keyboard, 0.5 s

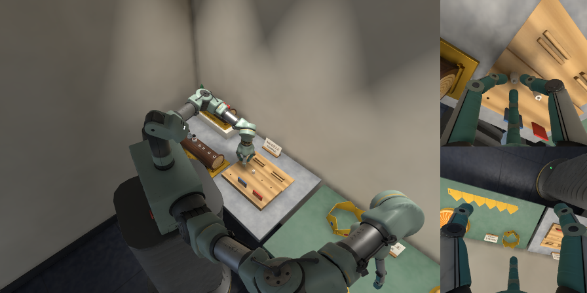R 360 726 265, 0 100 0, -45 0 89, 142, tips 0 -82 147, 71 41 147, -71 41 147. L 129 1122 933, 0 100 0, 93 0 36, 26, tips 0 21 147, 18 -10 147, -18 -10 147. Base. Camera 1193, -1 73 68, 100 1 0

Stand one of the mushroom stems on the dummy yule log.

L> f13 w1 x26 thumb 0 -10 0 index -9 5 0 middle 11 6 0
